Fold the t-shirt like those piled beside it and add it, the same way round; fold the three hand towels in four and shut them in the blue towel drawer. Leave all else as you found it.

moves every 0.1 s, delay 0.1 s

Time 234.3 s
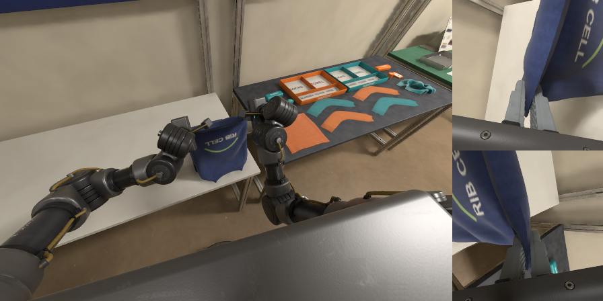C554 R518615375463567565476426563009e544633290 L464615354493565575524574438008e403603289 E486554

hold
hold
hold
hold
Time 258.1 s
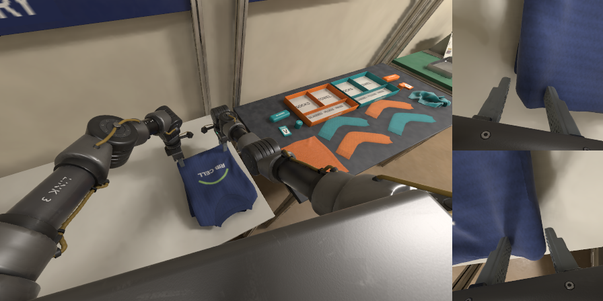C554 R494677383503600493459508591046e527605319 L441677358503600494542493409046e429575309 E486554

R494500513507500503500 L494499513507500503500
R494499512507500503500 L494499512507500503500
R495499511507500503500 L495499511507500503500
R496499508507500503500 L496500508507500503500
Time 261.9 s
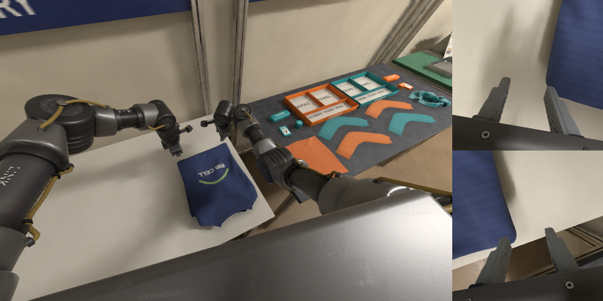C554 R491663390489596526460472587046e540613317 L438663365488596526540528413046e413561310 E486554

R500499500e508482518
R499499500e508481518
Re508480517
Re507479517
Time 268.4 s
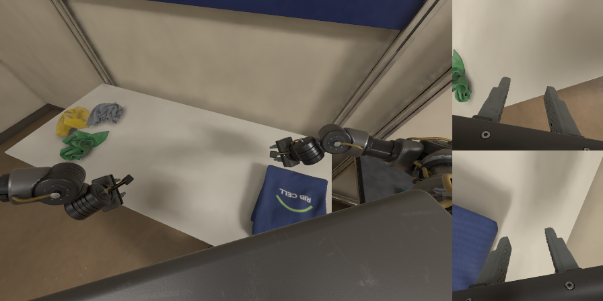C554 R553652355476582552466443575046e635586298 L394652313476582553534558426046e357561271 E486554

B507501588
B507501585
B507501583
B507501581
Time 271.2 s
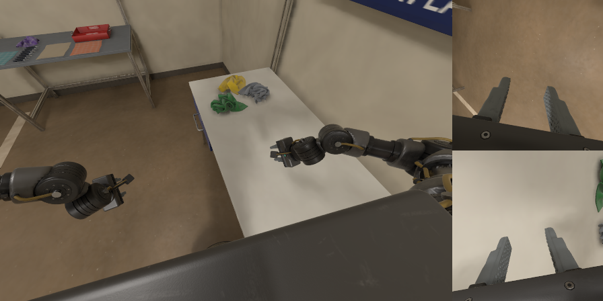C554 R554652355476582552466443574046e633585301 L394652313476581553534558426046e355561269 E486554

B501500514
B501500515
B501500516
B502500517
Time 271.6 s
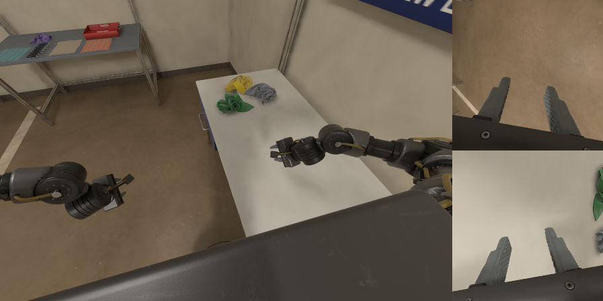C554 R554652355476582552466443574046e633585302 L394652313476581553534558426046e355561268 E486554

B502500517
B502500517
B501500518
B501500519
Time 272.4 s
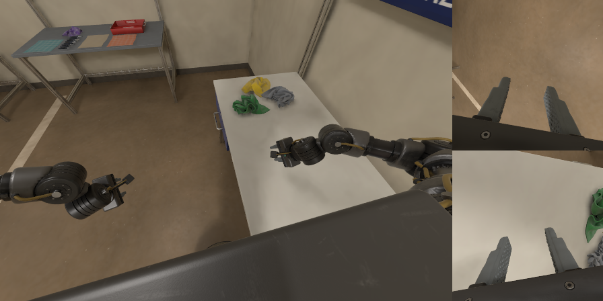C554 R554652355476582552466443574046e633585301 L394652313476581553534558426046e356561269 E486554

B501501517
B501501517
B502501516
B501501515
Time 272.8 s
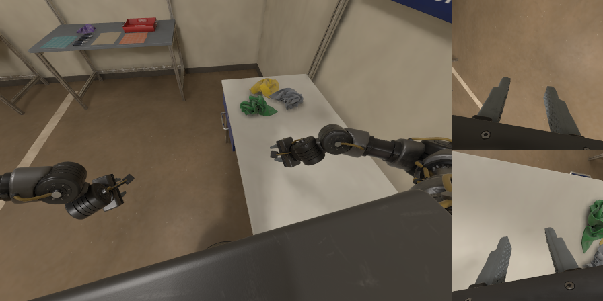C554 R554652355476582552466443574046e633585301 L394652313476581553534558426046e356561269 E486554

B501500514
B501501512
B501500511
B501500510
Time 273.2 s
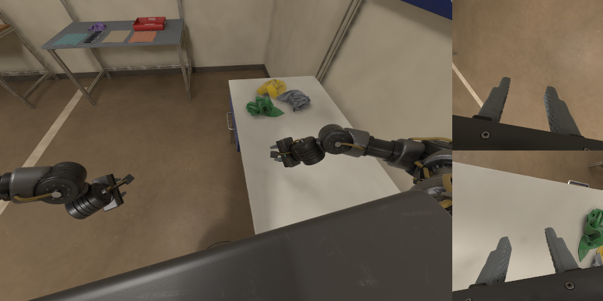C554 R554652355476582552466443575046e633585301 L394652313476581553534558426046e356561269 E486554

B501500509
B501500508
B500500506
B500500505
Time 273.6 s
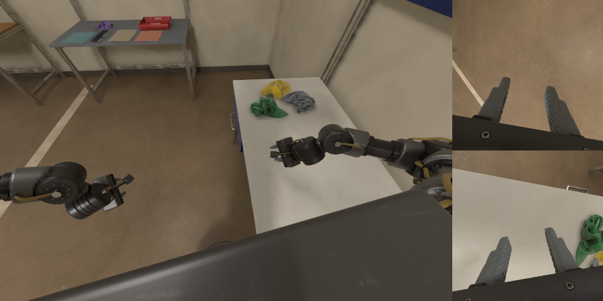C554 R554652355476582552466443575046e633585301 L394652313476581553534558426046e356561268 E486554

hold
hold
hold
hold
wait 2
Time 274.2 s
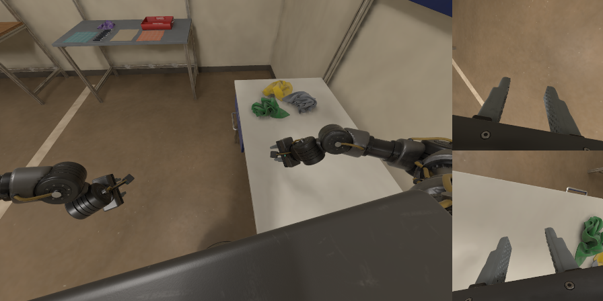C554 R554652355476582552466443575046e633585302 L394652313476581553534558426046e355561268 E486554

hold
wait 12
B503500500
B508500500
B515500500
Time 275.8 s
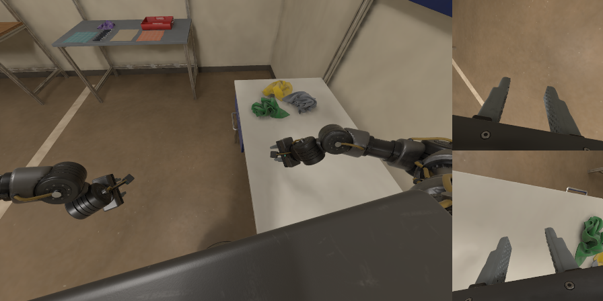C554 R554652355476582552466443574046e632585302 L394652313476581553534558426046e355561269 E486554

B521500499
B527500498
B533500497
B539500497
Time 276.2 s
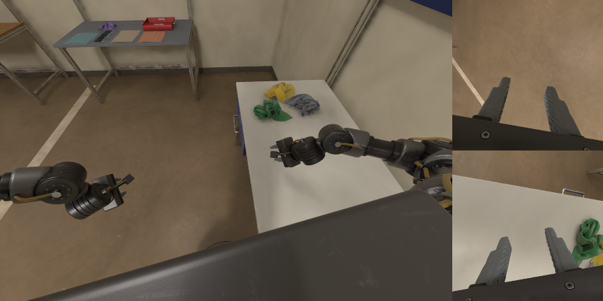C554 R554652355476582552466443574046e633585302 L394652313476581553534558426046e355561268 E486554

B544500498
B548500498
B553500499
B558499499
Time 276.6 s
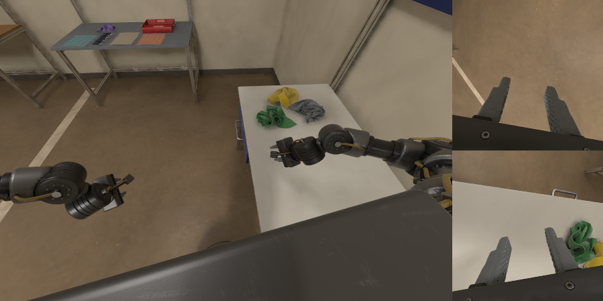C554 R554652355476582552466443574046e632585302 L394652313476581553534558426046e355561269 E486554

B562499499
B566500500
B567500502
B571500501
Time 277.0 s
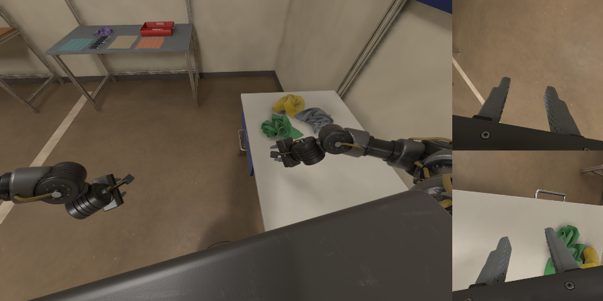C554 R554652355476582552466443574046e632585302 L394652313476581553534558426046e355561268 E486554

B573500500
B575500501
B576500500
B576500500
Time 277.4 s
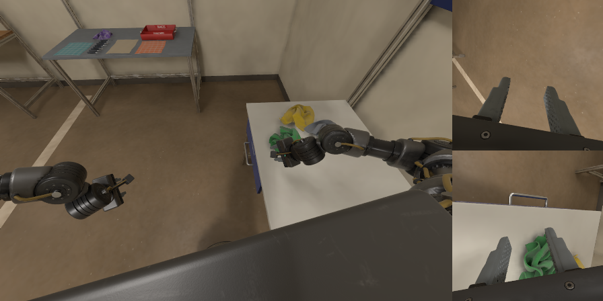C554 R554652355476582552466443574046e633585302 L394652313476581553534558426046e355561269 E486554

B576500500
B575500501
B575500501
B575500501
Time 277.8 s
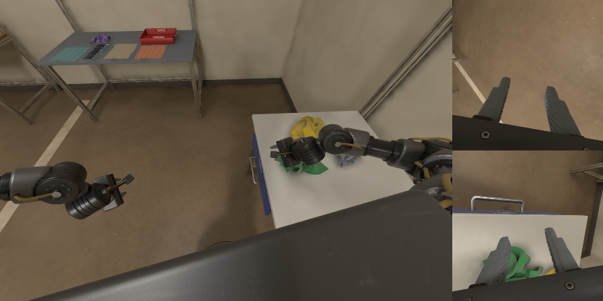C554 R554652355476582552466443575046e633585302 L394652313476582553534558426046e355561268 E486554

B572500500
B570500500
B566500500
B564500501
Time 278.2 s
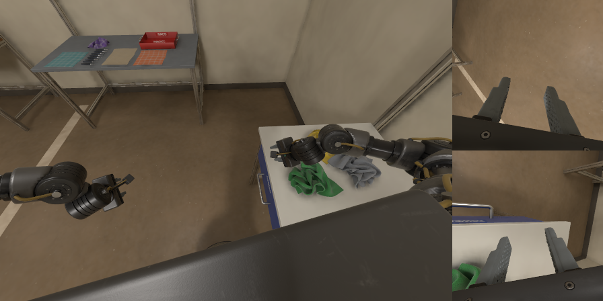C554 R554652354476582552466443575046e633585301 L394652313476582552534558426046e355561267 E486554

B560500501
B556500500
B551500500
B546500500
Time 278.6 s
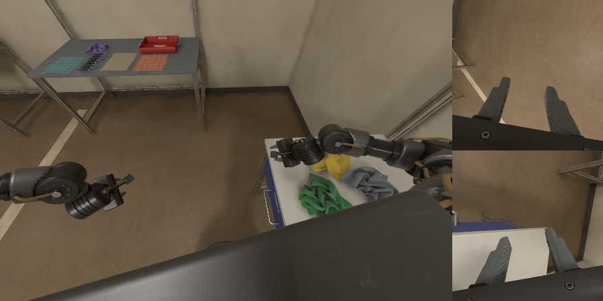C554 R554652354476582552466443575046e633585301 L394652313476582552534558426046e355561268 E486554

B540500500
B535500500
B530500500
B524500500
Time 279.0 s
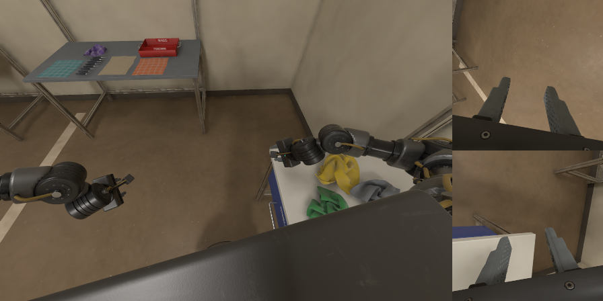C554 R554652354476582552466443575046e633585301 L394652313476582552534558426046e355561268 E486554

B518500500
B512500501
hold
B501500499
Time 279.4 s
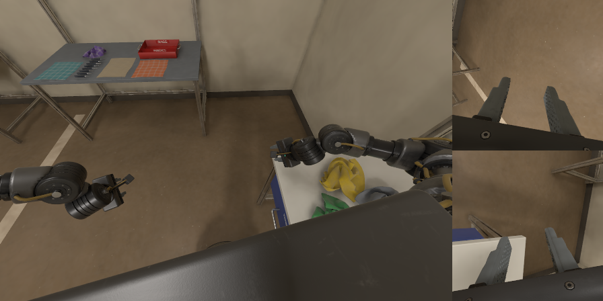C554 R554652354476582552466443575046e633585301 L394652313476582552534558426046e356561267 E486554

B500500493
B501500486
B502500479
R501501501 B503500473
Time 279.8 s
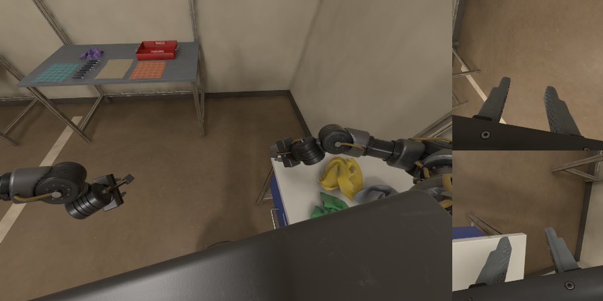C554 R554652355476582552466443574046e633585303 L394652313476581553534558426046e355561269 E486554

L501500502 B503500466
B503500460
R501499499 B504500454
B505500450
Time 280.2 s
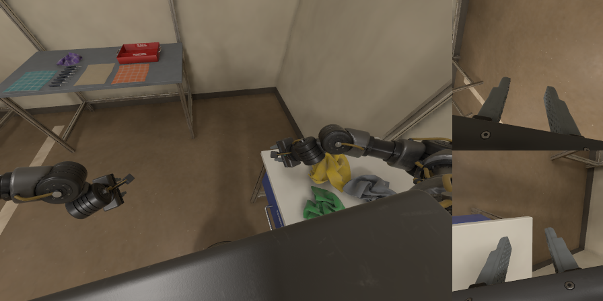C554 R554652354476582552466443575046e633585302 L394652313476582553534558426046e356561268 E486554

B505500444
B505499438
R501500500 B506499434
B507499430
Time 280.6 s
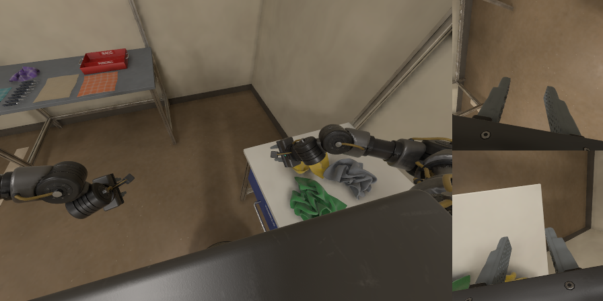C554 R554652354476582552466443575046e633585301 L394652313476582553534558426046e356561268 E486554

L501500500 B507499427
B507499423
L501500500 B507499420
B507499418
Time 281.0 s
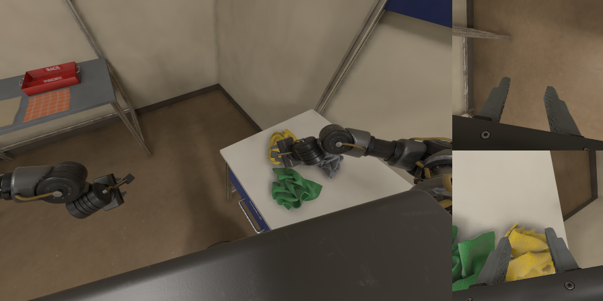C554 R554652355476582552466443575046e633585302 L394652314476581553534558426046e356561269 E486554

R501500499 L501499500 B507499415
B508499413
B508499413
R500500500 B508499411
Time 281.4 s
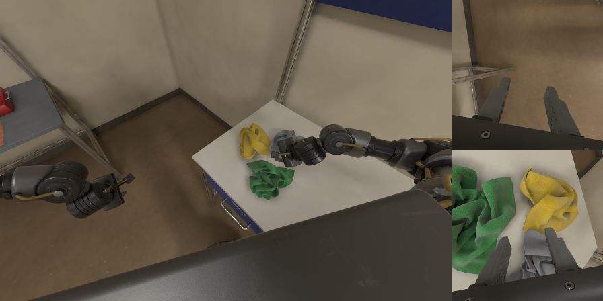C554 R554652354476582552466443575046e633585301 L394652314476581553534558426046e356561269 E486554

B508499413
B508499412
B507499413
B507499413
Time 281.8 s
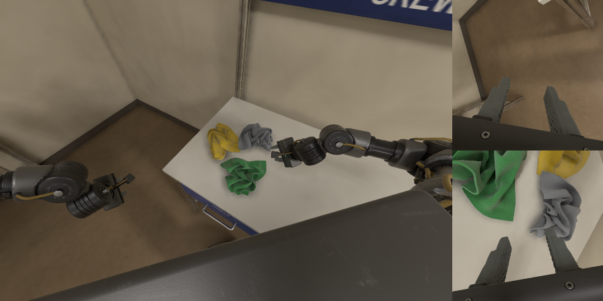C554 R554652354476582552466443575046e633585301 L394652314476582553534558426046e356561269 E486554

B507499417
B507499419
B507499422
B507499425
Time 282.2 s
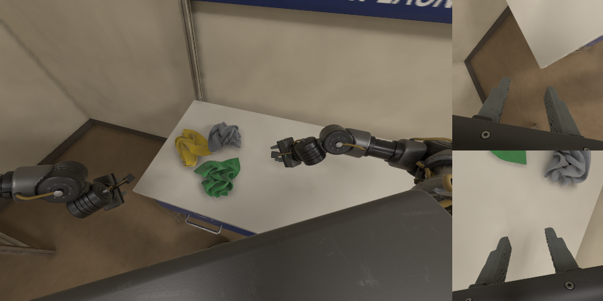C554 R554652354476582552466443575046e633585301 L394652314476582553534558426046e356561269 E486554

B506499428
B506499433
B506499437
B505499441
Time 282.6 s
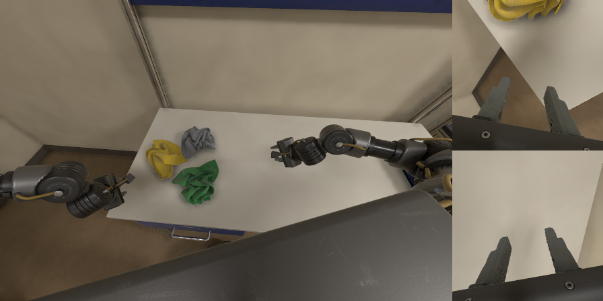C554 R554652354476582552466443575046e633585301 L394652314476582552534558426046e356561269 E486554

R499500500 L499500499 B504499446
B504499452
B504499458
R499499500 B503499464
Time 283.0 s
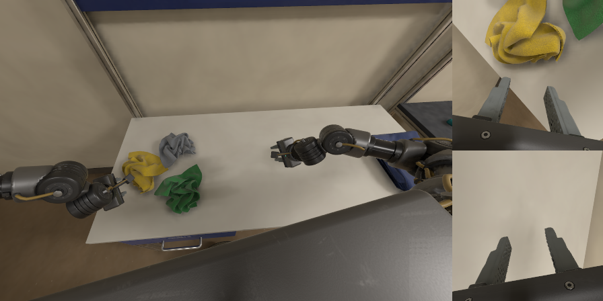C554 R554652354476582552466443575046e633585301 L394652313476582553534558426046e355561269 E486554

B502499470
B502499476
L499500499 B501499482
R499500500 L499500498 B501499488
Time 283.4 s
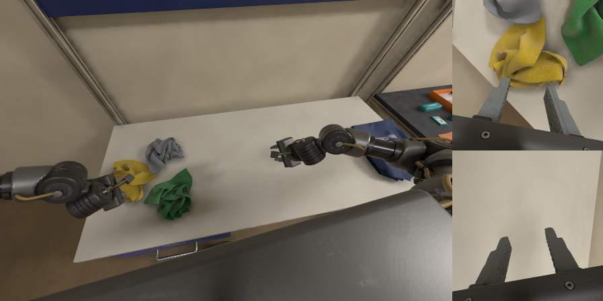C554 R554652354476582552466443574046e633585302 L394652313476582553534558426046e355561269 E486554

hold
hold
hold
B500500504
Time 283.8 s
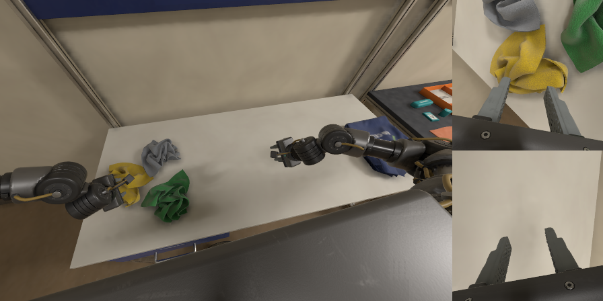C554 R554652355476582552466443574046e633585302 L394652313476581553534558426046e355561268 E486554

B500500516
B500500533
R498500500 L498500499 B500500550
R497499500 B500500562
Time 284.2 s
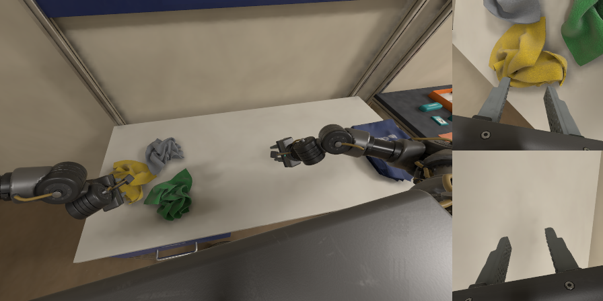C554 R553652355476582552466443574046e632585302 L394652313475581553534558426046e355561268 E486554

R497499500 B500500568
L499500499 B500500567
B501500563
B501500554
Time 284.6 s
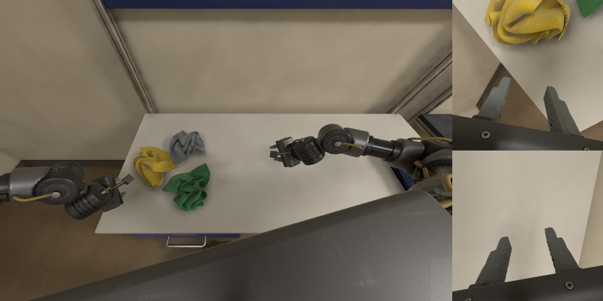C554 R554652355476582552466443574046e633585302 L394652313476582553534558426046e356561268 E486554

B501500539
B500500520
R501500499 L501500501
R503500499
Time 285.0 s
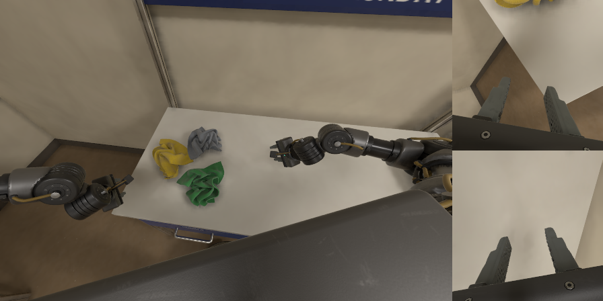C554 R554652355476582552466443575046e633585302 L394652313476581553534558426046e355561267 E486554

hold
L501500500
hold
hold
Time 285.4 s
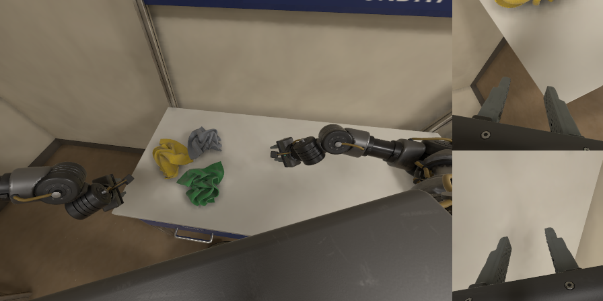C554 R554652355476582552466443574046e632585302 L394652313476581553534558426046e355561268 E486554

hold
hold
R500500500
R496500500499500500500 L504500502499499499500
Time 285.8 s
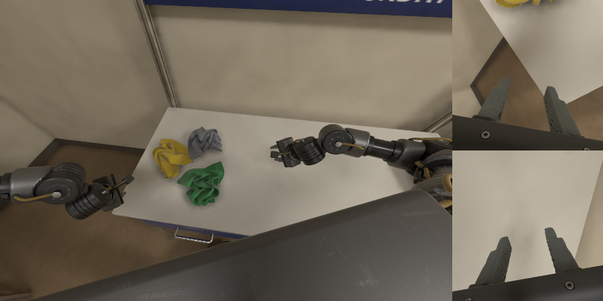C554 R554652355476582552466443575046e633585302 L394652313476581553534558426046e355561268 E486554

R490501501498501499500 L508501505498498498500
R480502502496502498500 L515501511497496497500
R471504504493503498497 L521503516495494496497
R460506505490503497500 L530505522493491495500
